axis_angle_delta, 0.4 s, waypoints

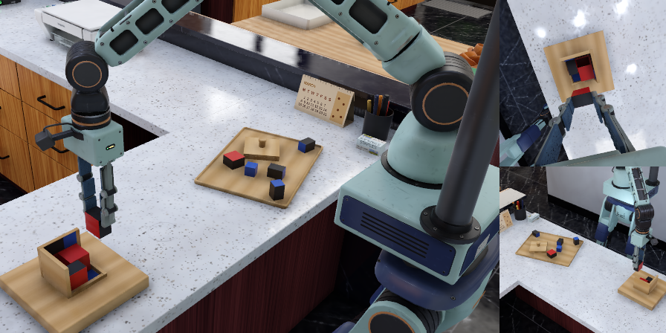R 464 387 163, 0 0 -100, 100 1 0, 41. Base. Camera -278 881 793, 53 -67 -52, -75 -65 7

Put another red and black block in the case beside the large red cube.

position: -0.1 0.4 -4.1; rotation: -0.64 0.77 -0.07 0.5; gripper: 3.2
base: 0.0 0.0 0.0
